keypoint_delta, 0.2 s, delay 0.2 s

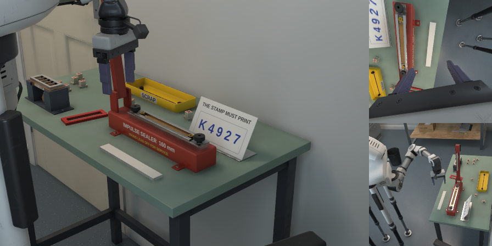R -153 407 1155, 2 100 0, -48 1 -88, 80. Base. Camera 609, 0 40 92, 100 1 0

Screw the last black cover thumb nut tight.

done
